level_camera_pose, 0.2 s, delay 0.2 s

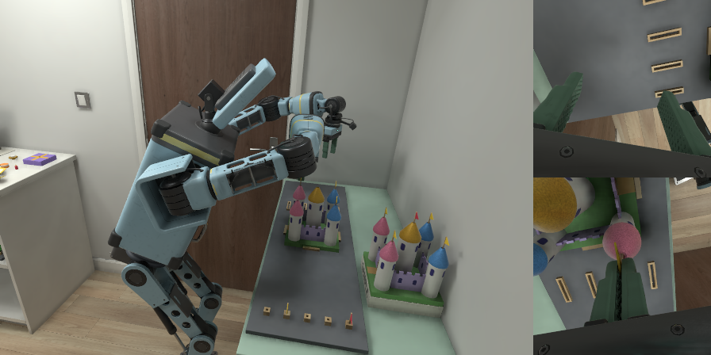R 158 492 1152, 0 100 -2, -99 0 12, 2. L 297 456 1354, 0 100 0, -56 0 -83, 74. Base. Camera 1570, 2 40 92, 100 -5 0
R539623538500600498401500512002 L574614589500600500444500417074 B500500500

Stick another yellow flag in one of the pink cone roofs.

R539625538500600498401500512000
